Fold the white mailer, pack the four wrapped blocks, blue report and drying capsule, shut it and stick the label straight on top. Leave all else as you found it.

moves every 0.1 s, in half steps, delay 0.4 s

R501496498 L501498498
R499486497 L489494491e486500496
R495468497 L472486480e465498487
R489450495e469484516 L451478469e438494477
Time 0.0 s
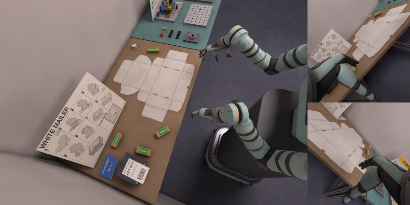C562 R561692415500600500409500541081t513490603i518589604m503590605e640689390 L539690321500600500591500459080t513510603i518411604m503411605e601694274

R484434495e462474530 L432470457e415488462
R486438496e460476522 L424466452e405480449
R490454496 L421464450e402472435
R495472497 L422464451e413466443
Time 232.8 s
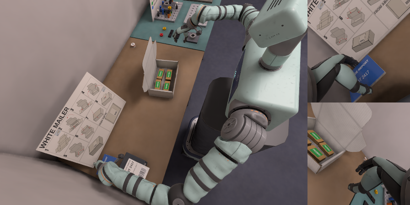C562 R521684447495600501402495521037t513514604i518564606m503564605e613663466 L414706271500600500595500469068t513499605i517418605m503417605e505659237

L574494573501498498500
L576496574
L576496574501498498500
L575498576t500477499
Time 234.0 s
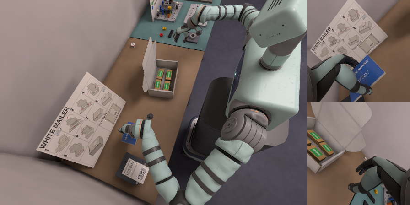C562 R521685447495600501402495521037t513514604i518564606m503564605e613663466 L456694314500600500596500473068t512499605i517418605m503417605e505659238

L566496580
L561498584e472532600
L553498588498498499500
L545496593
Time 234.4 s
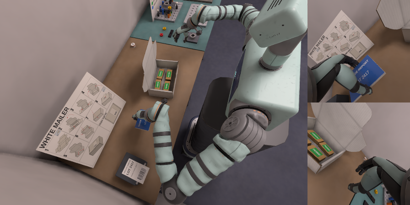C562 R521685447496600501402495521037t513514604i518564606m503564605e613663466 L470694329499600500597501474068t512499605i517418605m503417605e498666252

L535494598501498498500
L528496598
L523496598502498501500e503502606
L518496599
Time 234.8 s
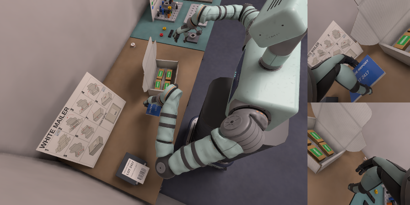C562 R521685447496600501402495521037t513514604i518564606m503564605e613663466 L483694351500600499597500476068t512499605i517418605m503417605e492671275

L518496599503498499500
L518496599
L517502596503498499500e519474590
L517510589e518464580
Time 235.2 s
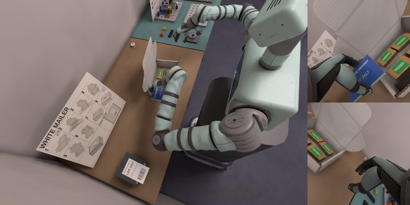C562 R521685447496600501402495521037t513514604i518564606m503564605e613663466 L488694371500600499597500477068t512499605i517418605m503417605e491670300

L511536561e520486551
L504562531e520512520
L502568508e515522502
L499560497e509520496
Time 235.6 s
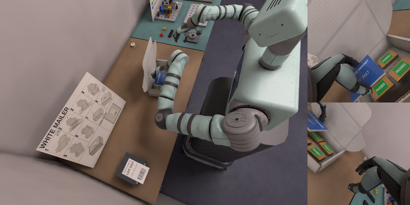C562 R521685447495600501402495521037t513514604i518564606m503564605e613663466 L491695394501600499598499479068t512499605i517418605m503417605e495665320

L498544496
L499528497
L500514496
hold
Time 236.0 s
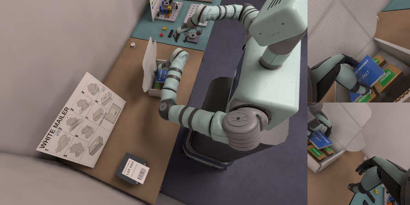C562 R521685447495600501402495521037t513514604i518564606m503564605e613663466 L493708401500600499598499479068t512499605i517418605m503417605e499668322

hold
hold
hold
hold
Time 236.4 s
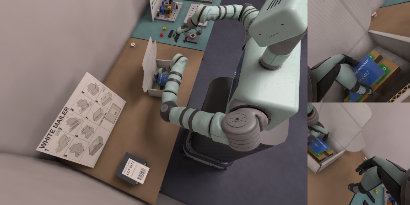C562 R521685447495600501402495521037t513514604i518564606m503564605e613663466 L492714401501600500598499479068t512499605i517418605m503417605e500670322

L499496497499498502500
L500498496
L500498496500500500500
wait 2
Lt501483500i500511502m500506501
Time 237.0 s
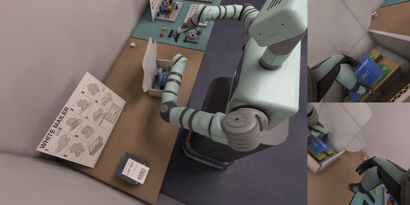C562 R521685447495600501402495521037t513514604i518564606m503564605e613663466 L492714401500600500598500480068t512499605i517418605m503417605e500670322

Lt500494500i500504500m500502500
Lt500501500i500499500m500499500
Lt500501500i500499500m500499500
Lt500502500i500498500m500498500
Lt500502500i500498500m500497500
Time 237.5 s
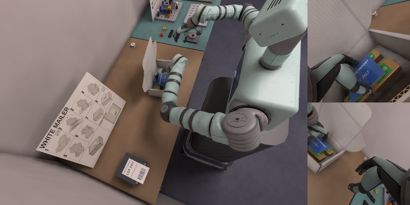C562 R521685447495600501402495521037t513514604i518564606m503564605e613663466 L492714400500600500598500479069t512499605i518418605m503417605e500670322

Lt500506500i500495499m500494500
Lt500508499
Lm501497500
Lt501503499
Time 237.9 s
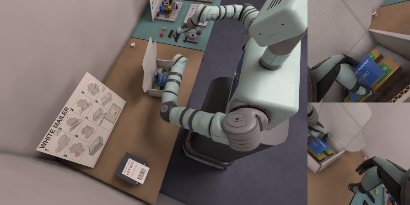C562 R521685447495600501402495521037t513514604i518564606m503564605e613663466 L492714400500600500598500479073t512502604i518416605m503415605e500670322

hold
Lm500501500
Lt500501500
hold
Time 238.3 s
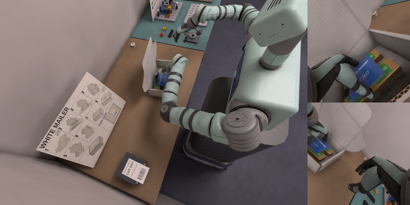C562 R521685447495600501402495521037t513514604i518564606m503564605e613663466 L492714400500600500598500479080t513509603i518411604m504410605e500670322

hold
hold
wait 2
L501472498
L502444497
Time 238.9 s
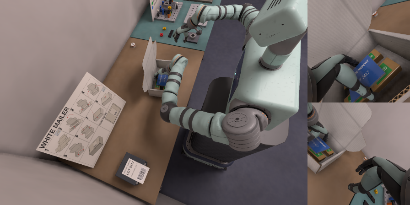C562 R521685447495600501402495521037t513514604i518564606m503564605e613663466 L492714400500600500598500479080t512510603i518411604m503411605e500670322

L501422491
L498410480500502500500e477470495
L493430448500506500500
L487462416501508503500
L484484398499508502500
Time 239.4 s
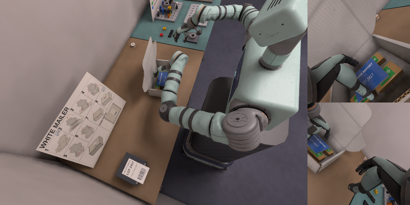C562 R521685447495600501402495521037t513514604i518564606m503564605e613663466 L492701399500600500598500479080t513510603i518411604m503411605e498667322

L484494390500510500500
L484500390500510500500
L483500392497510501500
L483498392497510501500
